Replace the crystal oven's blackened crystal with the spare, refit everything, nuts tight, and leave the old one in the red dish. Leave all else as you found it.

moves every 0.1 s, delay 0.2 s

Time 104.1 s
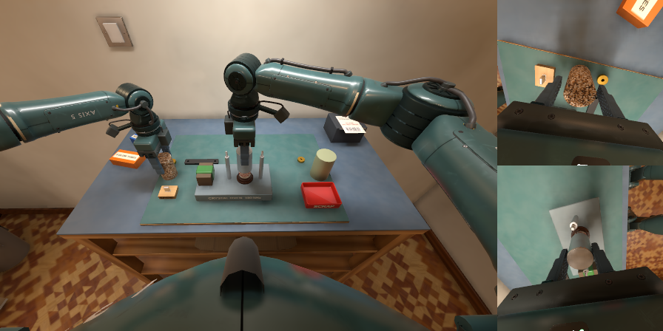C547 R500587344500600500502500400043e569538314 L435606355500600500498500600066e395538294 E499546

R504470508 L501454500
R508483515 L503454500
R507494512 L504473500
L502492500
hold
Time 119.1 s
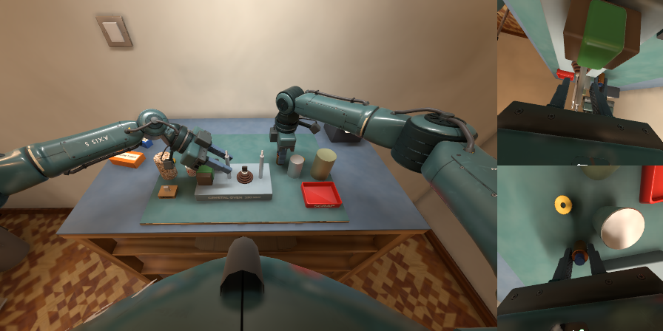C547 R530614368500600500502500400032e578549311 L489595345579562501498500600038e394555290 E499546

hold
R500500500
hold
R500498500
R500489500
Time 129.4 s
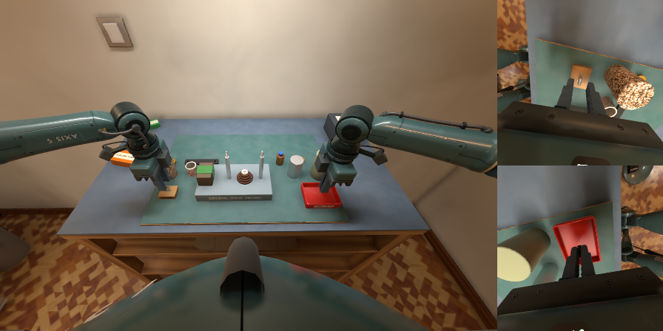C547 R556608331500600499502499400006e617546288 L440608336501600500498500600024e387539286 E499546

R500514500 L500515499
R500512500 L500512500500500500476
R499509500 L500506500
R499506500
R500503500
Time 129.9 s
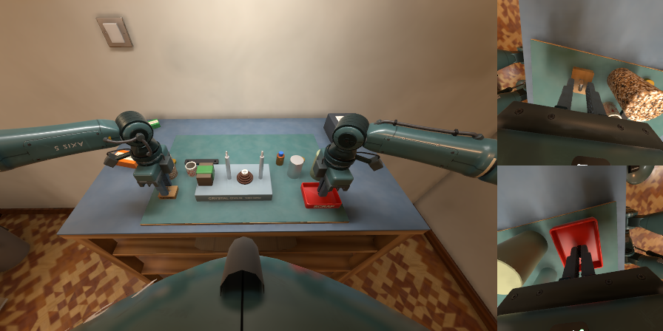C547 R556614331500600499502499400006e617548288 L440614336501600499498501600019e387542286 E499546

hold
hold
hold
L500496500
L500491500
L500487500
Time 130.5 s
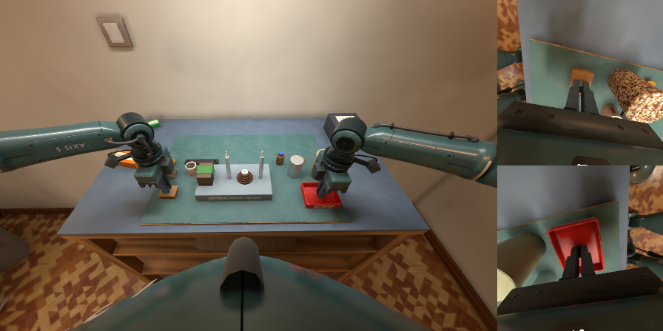C547 R556615331500600499502499400006e617549288 L440614336501600500498500600006e387542286 E499546

L500487500
L500491500
hold
hold
hold
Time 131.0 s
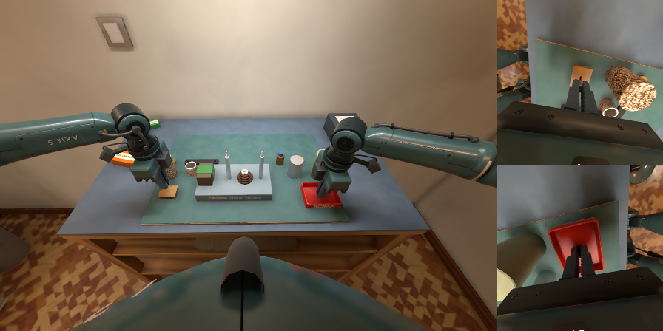C547 R556615331500600499502499400006e617549288 L440609336501600500498500600006e387540286 E499546

R500500500500500500518 L500490500
L500478500e498488500
L500465501
R500498500 L500457500500499501500
R500489500 L502451501
R500477500 L506451501
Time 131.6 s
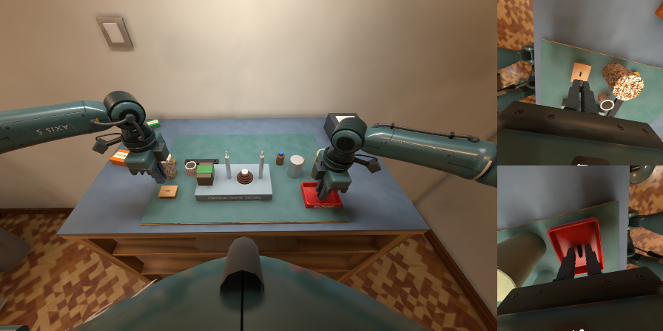C547 R556615331500600499502499400023e617549288 L440600336501600500498500600006e386535285 E499546

R500462500 L519458503
R499453501500500500519e501479502 L532467505
R495451508 L543480506
R488457516 L548492507
R479474529500500500500 L550499508e536494526
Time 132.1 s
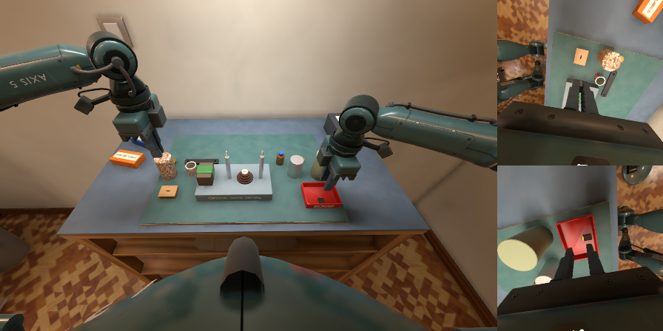C547 R556600332500600500502500400029e618543288 L448576337500600500498500600006e391527289 E499546

R472491540 L551500508e537493523
R469499544 L550500507
R469501545 L550500507
R469505545 L547501507
R471511543 L542503506
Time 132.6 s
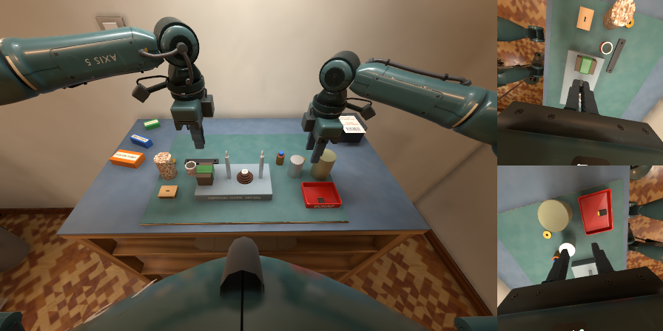C547 R544588348500600499502499400043e603538301 L475574341500600499498501600006e411523303 E499546

R477523534e460505516 L535509505
R484533525 L528515504
R492532513 L519523503
R497524505 L511529502
R500514501 L504535500
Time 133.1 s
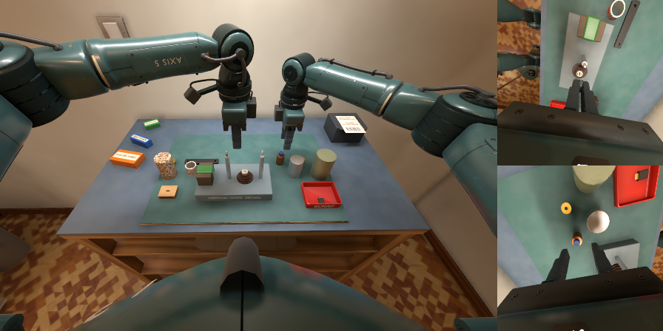C547 R531596367500600499502499400043e581541311 L496578344500600499498501600006e430524310 E499546

R501507500 L501537500
R501503500 L500529500
L500518500
L500510500
L500505500
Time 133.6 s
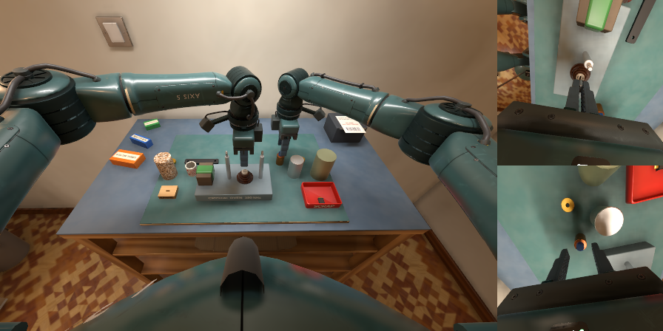C547 R530603368500600500502500400043e579545311 L499595344501600499498501600006e433533311 E499546

L500502500
hold
hold
hold
hold
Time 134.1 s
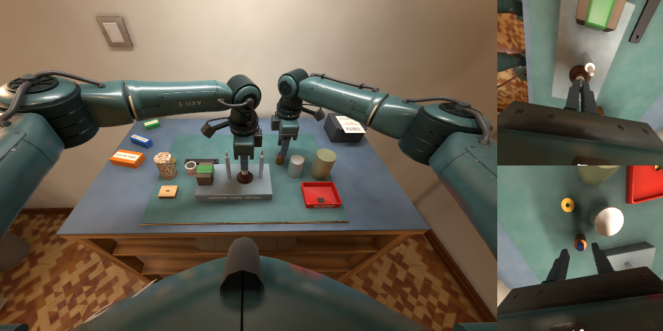C547 R530603368500600500502500400043e579545311 L499598344500600499498501600006e433534311 E499546

L500501500
L500502500
L500504500
L500506500
L500507500
L500506500500501499500
hold
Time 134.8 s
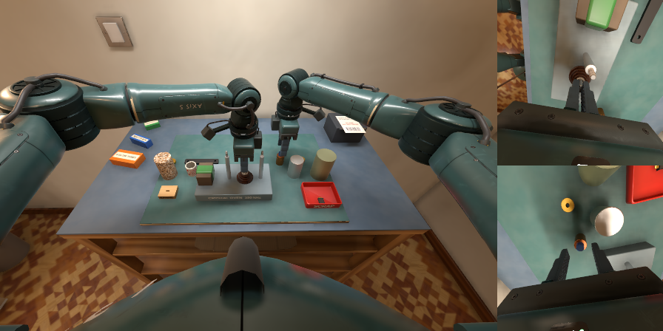C547 R530603368500600500502500400043e579545311 L499600344500600499498501600006e433535311 E499546

L500502500500500500500
hold
hold
R500507500 L500504500
R499515500 L500507500
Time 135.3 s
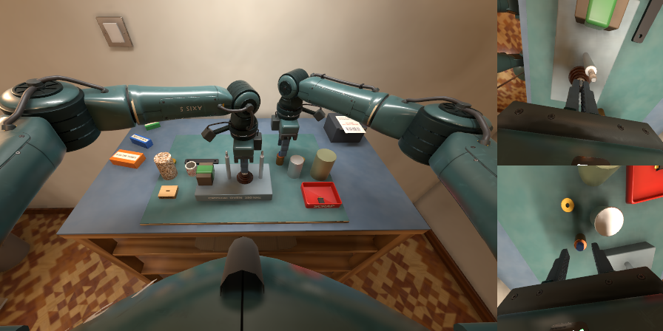C547 R530603369500600500502500400043e579545312 L499601345501600499498501600006e433536311 E499546

R499521500 L500509500
R500522500 L500511500
R501518501 L500512500
R500513501500500500460 L500515500
R500507501500500500460 L500517500
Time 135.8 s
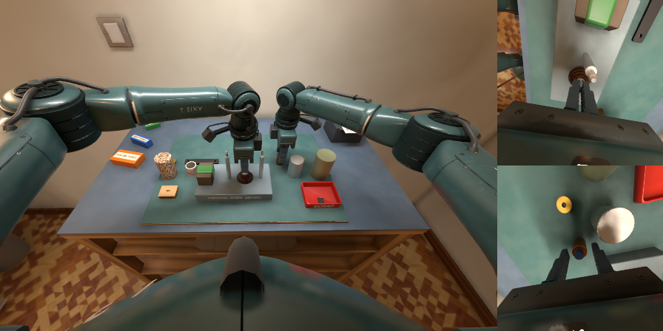C546 R530612368500600500502500400043e579549312 L499601345501600500498500600006e433536312 E499546

R501503501500500500460 L500518500
R501502502 L500515500
L499511500
L499507500
R500501502 L500504499
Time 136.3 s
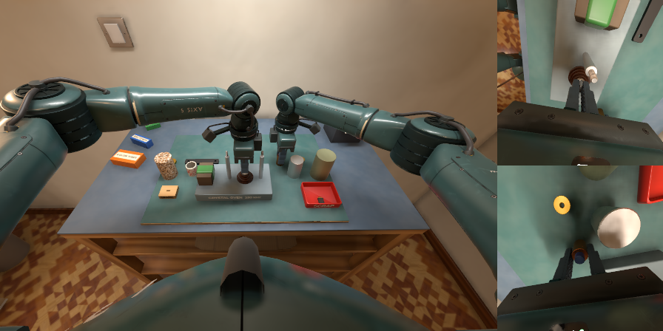C546 R530614369500600500502500400027e578550312 L499601345501600500498500600006e433536312 E499546

R500497501 L500503500
R500493501
R500487501
R500486500
R500490500
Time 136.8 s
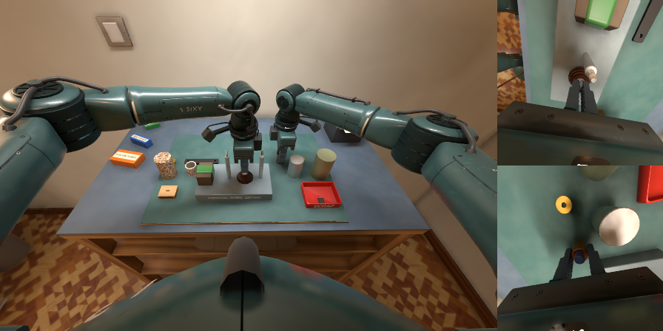C547 R530612368500600500502500400026e579549311 L499601345501600499498501600006e433536311 E499546

hold
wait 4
R500501501
hold
hold
hold
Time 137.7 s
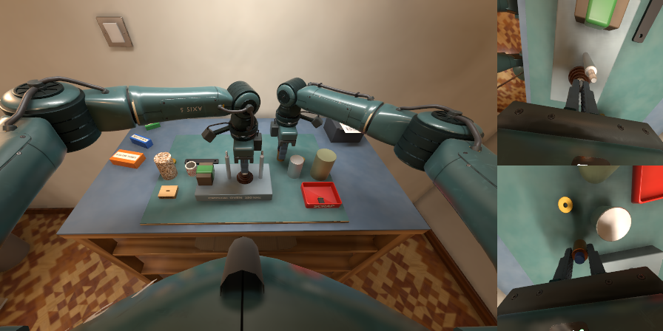C547 R530609368500600500502500400026e579548311 L499601345501600499498501600006e433536311 E499546

L500502500
L500501500
R500500500 L500499500
L500498500
hold
hold
L500498500500500500518
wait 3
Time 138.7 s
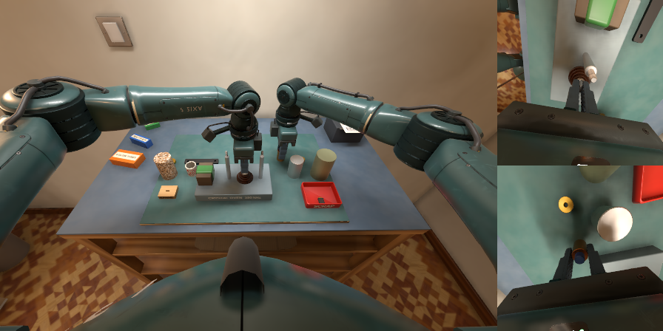C547 R530609368500600500502500400026e579548311 L499601344501600499498501600008e433536311 E499546

hold
hold
L500494499
L500484499
L499470500
L499459500
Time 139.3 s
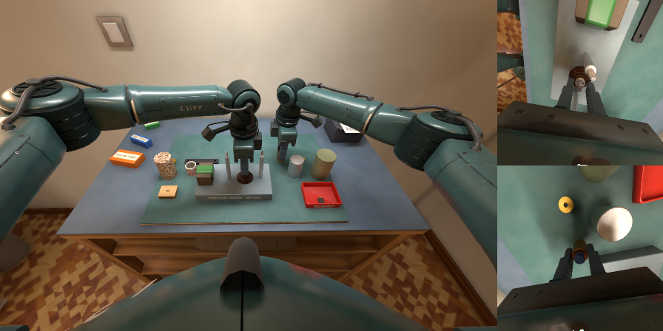C547 R530609368500600500502500400026e579548311 L499600344501600499498501600024e433535311 E499546

L491457503500500500527
L477464507
R498495499 L462477510
R493486498 L453490513
R486475497e493485504 L450498514
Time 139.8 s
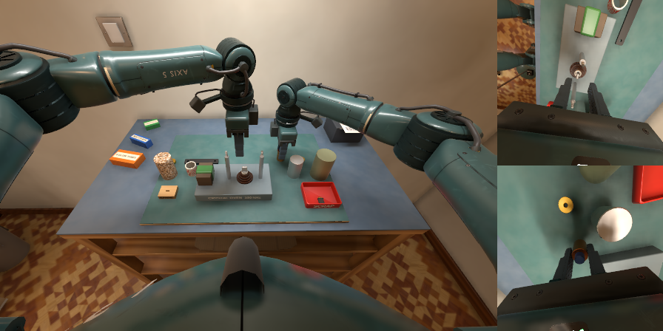C547 R530609368500600500502500400026e579548311 L495580346501600499498501600036e429526310 E499546

R476467494 L449500515
R470463491 L449505514500500501500
R466463489 L451511514
R466466485 L459523512
R466473476 L472538508
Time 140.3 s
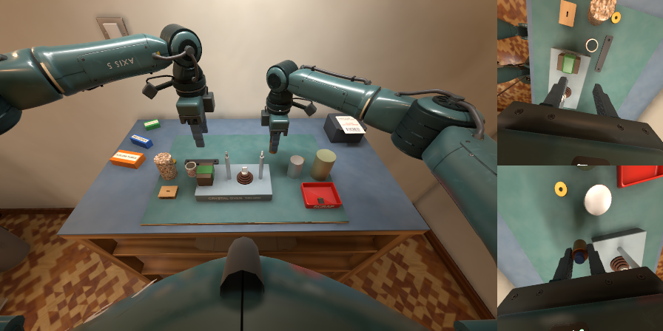C547 R521596366500600500502500400026e575541313 L468579353501600499498501600051e412526304 E499546

R469482468 L485546504
R475492465e498494500 L495547502
R481501468 L500539500e501514501
R486509473 L501527500
R491513481 L501515500
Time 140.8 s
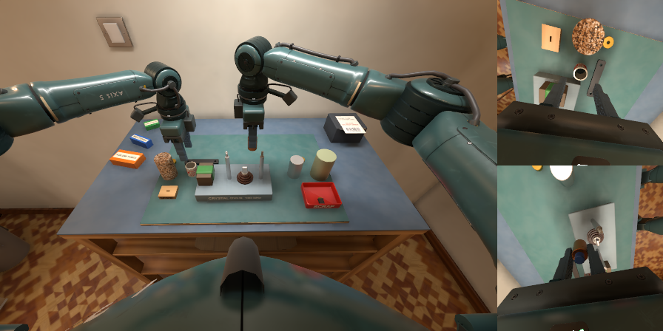C547 R504583352500600501502501400026e569535314 L455598357501600499498501600051e406536301 E499546

R496516491 L500509499
R498513498 L500503500
R500508500
R500503500
R500501500
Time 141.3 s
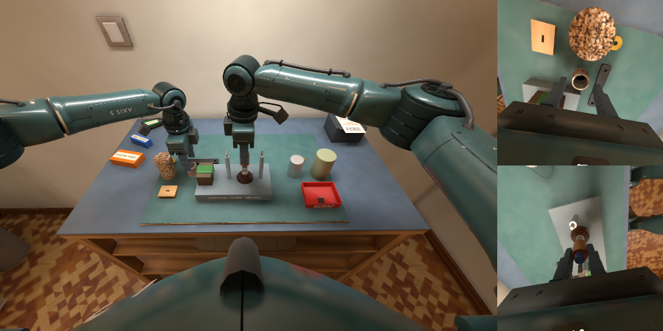C547 R499590344500600500502500400026e569539314 L455606357500600499498501600051e406538302 E499546

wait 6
R500499500
hold
hold
R501499500
hold
L500502500
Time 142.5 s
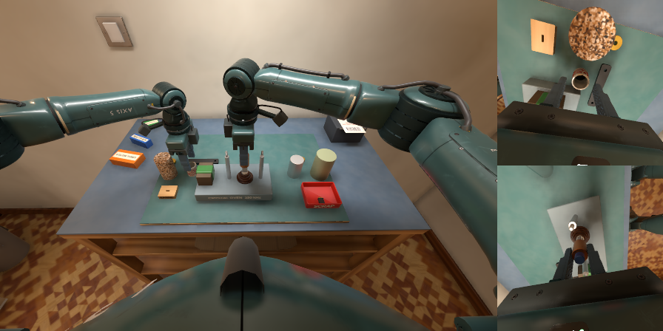C547 R499591344500600500502500400026e569539314 L455606357500600499498501600051e406538302 E499546

R500501500 L500509500
R500502500 L500517501
R500506499 L500519501
R500509499 L499515500500500500479
R500513500 L499508499
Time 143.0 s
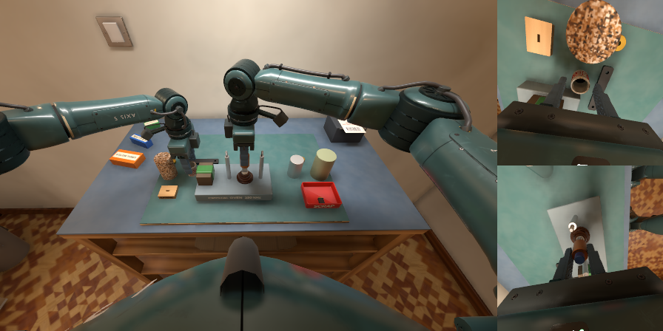C547 R500591344500600500502500400026e569539314 L455611357500600499498501600051e407540302 E499546

R500515500
R500514500 L500500500
R500511500
R500506500
L500499500500500500495
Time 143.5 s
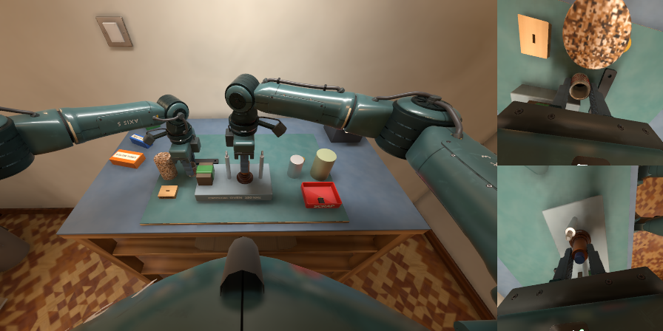C547 R500598344500600500502500400026e569543314 L455614357500600499498501600034e407542302 E499546

L500496501
L500491501
L500487500
L500487500
L500491500
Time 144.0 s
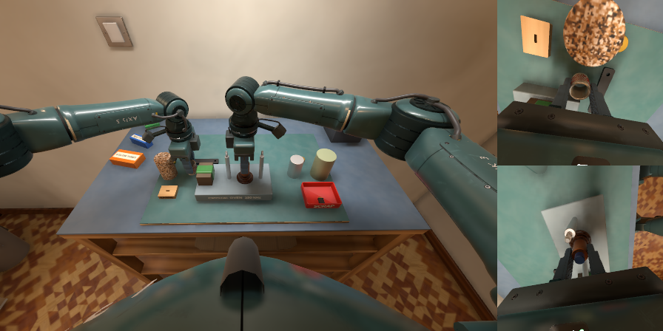C547 R500599344500600500502500400026e569544314 L455612357500600499498501600034e407541302 E499546

hold
hold
hold
R500501500500500500517
hold
hold
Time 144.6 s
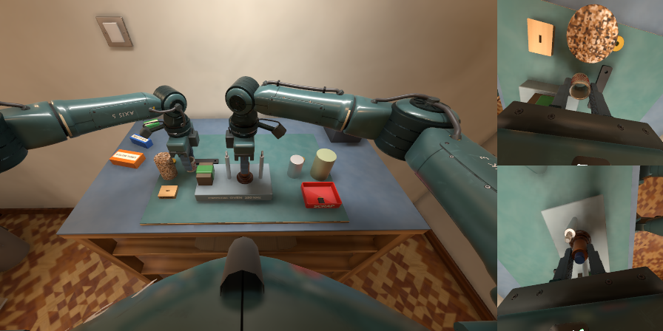C547 R500599344500600500502500400026e569544314 L455609357500600499498501600034e407540302 E499546

hold
R500494500 L500494500
R500484500 L500484500
R500470500 L501470500
R501458500 L502459500
